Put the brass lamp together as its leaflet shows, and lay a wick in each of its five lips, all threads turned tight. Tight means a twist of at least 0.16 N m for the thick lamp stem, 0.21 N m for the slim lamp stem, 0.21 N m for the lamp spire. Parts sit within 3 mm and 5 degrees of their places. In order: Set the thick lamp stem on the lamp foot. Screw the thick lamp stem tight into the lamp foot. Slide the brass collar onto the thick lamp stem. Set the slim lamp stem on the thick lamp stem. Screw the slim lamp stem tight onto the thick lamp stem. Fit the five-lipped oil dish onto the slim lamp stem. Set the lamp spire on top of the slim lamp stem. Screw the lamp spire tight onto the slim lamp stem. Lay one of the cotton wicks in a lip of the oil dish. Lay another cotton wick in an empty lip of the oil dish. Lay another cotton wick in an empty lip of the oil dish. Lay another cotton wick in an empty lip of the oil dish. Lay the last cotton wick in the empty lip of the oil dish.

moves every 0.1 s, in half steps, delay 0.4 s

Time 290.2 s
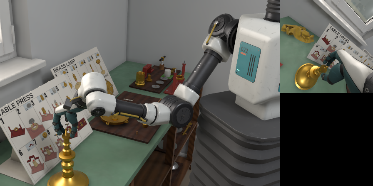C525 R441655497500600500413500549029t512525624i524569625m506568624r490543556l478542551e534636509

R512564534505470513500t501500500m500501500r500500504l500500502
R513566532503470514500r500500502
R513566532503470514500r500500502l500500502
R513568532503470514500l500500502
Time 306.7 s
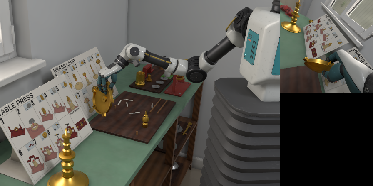C525 R463665611483598492413481455002t514533624i526548624m508552625r490542556l478542551e570636617

R505448509493520529500
R505448509493520529500i501484492m499489493
R505448509493520529500
R504452507496518525500t501530486
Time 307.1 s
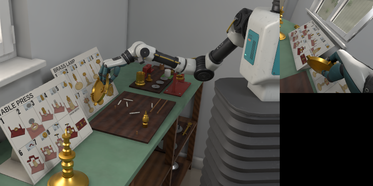C525 R463655613463592487413461470003t515533624i521550625m506550624r490543556l478542551e579637624

R505456504498516524500t499531486i497485493
R504464503498512522500i496487493m496488492
R503472501498510517500
R503480501
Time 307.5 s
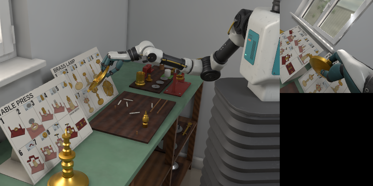C525 R463644616444582490419443485002t519533624i522550625m508549623r490543556l478542551e587638626

hold
hold
hold
B501502501
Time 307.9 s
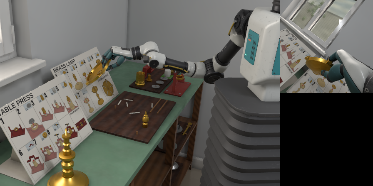C525 R462637617431573494428431494003t517532624i523550624m508550624r490543556l478542551e590640624

B505508506
B510518514
B516528521
B521537527
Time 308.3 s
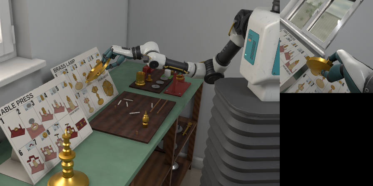C525 R462637617431572495428431495003t517533624i522550624m508550624r490543556l478542551e590640624

B525545533
B527551537
B529554539
B530556541
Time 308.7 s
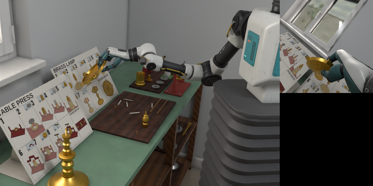C525 R457636605431572492429430492003t517533624i522550624m508550624r490543556l478542551e583641615

R505494504499500503500t500531486i498487494m496487492 B531557542
B529555540
Ri497489495 B528552538
Ri495494497 B525546534
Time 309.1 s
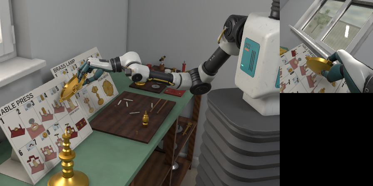C525 R441636562432572485430431484003t517533624i522550624m508550624r490543556l478542551e566641588

Rt504532486i495495498m496484490 B521539529
Ri496493497 B517531523
Rt505531487i496491496 B512521516
R505494504i497489495 B506510508
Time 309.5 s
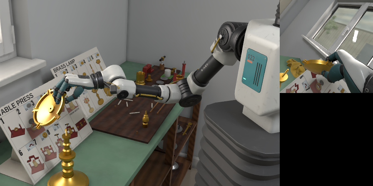C525 R429637515435572476433430476003t514532624i526547624m508552625r490543556l478542551e550640556

hold
hold
hold
hold
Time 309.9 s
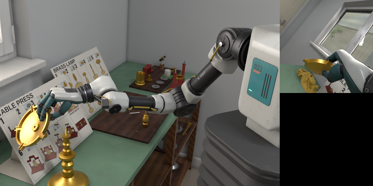C525 R425636486436572472435430471003t514533624i523550625m507552625r490543556l478542551e543640537

hold
hold
Rt506531486
hold
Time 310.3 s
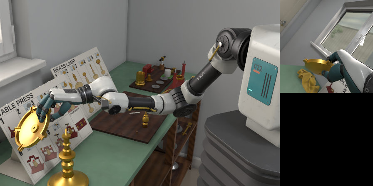C525 R425637487436572471435430471003t514532624i524549624m507552625r490543556l478542551e543640536

hold
hold
R511486503497504506500
R521476504495510512500
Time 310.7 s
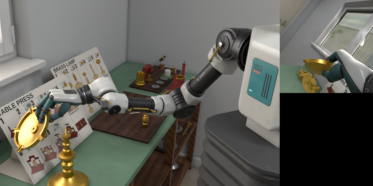C525 R425637485436572471435430470003t515532624i524549624m507552625r490543556l478542551e543640535

R527472508495512516500
R528468509493512520500
R530472508494512517500
R538478506494510515500
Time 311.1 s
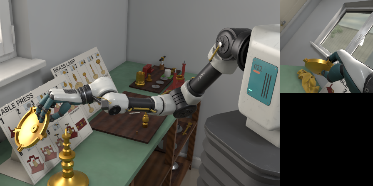C525 R425636486435570471435429472003t515532624i524549624m507551625r490543556l478542551e543640536

R541482504496508514500
R543484503496508514500
R545482502496508514500
R569486505496508514500
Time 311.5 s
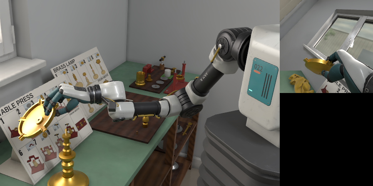C525 R431631488425561475442421481003t515532624i524549624m507551624r490543556l478542551e549641539

R594490509495510516500
R591494511496512521500t506531486
R564496512494516526500
R500500509495518528500
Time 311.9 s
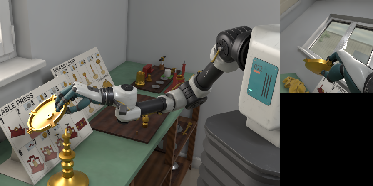C525 R439629490419554479448416486003t515532624i524549624m507551624r490543556l478542551e555636549

R442506503496520530500
R439516502497522531500
R478528506499522531500
R514538508500518528500
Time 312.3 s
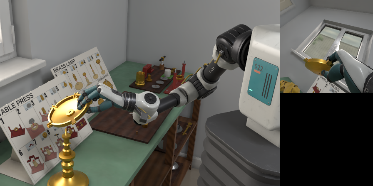C525 R456628493410541485459409493003t516532624i524549624m507551624r490543556l478542551e565631558

R528544509500516525500
R525546507501510518500t506532486i496488494
R512542500
R503530498
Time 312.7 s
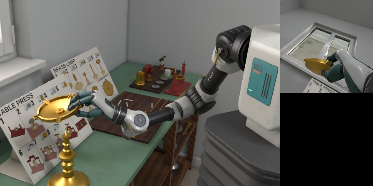C525 R447632495402521499479402500003t516532624i524549624m507551624r490543556l478542551e562642544

R499514498i494490495m498486491
R499502498
R502498499501502502500
R503494498
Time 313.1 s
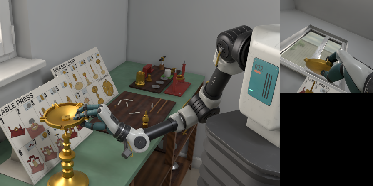C525 R451640497401509506491400501003t516532624i526548624m507550624r490543556l478542551e565646537

hold
hold
hold
R502496499501498502500t506533486i493489495
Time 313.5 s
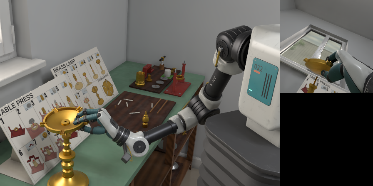C525 R451645497401509507491400501003t517531624i527548624m506550624r490543556l478542551e565646536

R502498499500498504500
R502500499500496504500
R501500497498494505500i497486493m499489493
R502502499498494505500i499484492m499493495
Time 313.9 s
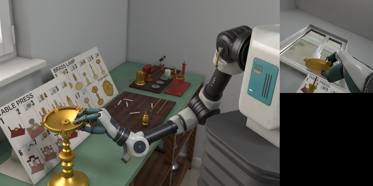C525 R451644497401509507491400501003t517532624i526548624m506550624r490543556l478542551e565646536

R502502499498494505500t497531486i497483491m500499499
R502502499500494504500t493532486i493484492m500501501
R502502499500494504500
R503500498t491530487i497486494m500498499
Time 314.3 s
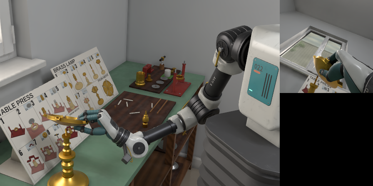C525 R451646497400507503493400501000t526532624i525551625m505542619r490543556l478542551e564646537

R502498499499496503500t490530487i495485493m500496497
R502500499499496503500i496485493m499492495
Rt492529487m499496498
Rt489530486i497484492m500499500
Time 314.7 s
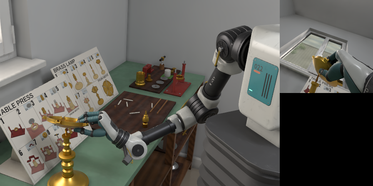C525 R451647497400504499496400502000t526533624i525551625m505544621r490543556l478542551e563646537

Rt489532486i494488494m500497498
Ri494490495m499494496
hold
Rt492532486i497487494
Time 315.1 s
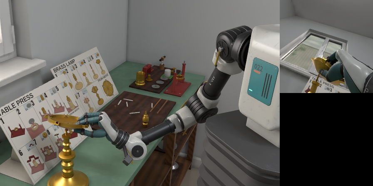C525 R451648497400503497496400502000t524532624i526550625m506544621r490543556l478542551e563645537

R503490496
R503486496503500501500
R500488496504500500500t491531486m500494495
R500492496505500497500
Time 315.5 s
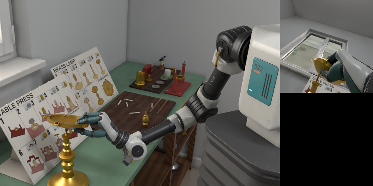C525 R451648497400504497496400502001t521532624i523551625m505544621r490544555l478542551e563645537

R501492493507498496500
R500492491509498495500t490531486i499485493m500493496
R500490491509500495500
R500490491509500495500
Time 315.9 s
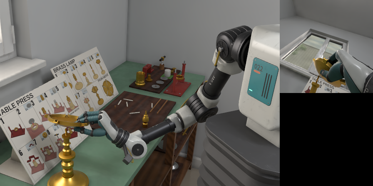C525 R451647497400505497495400501001t520532624i521551625m505544620r490544555l478542551e563645538

R500492491509500495500t489531486
R500492491507500496500
R501494493507500496500
Rt488531485
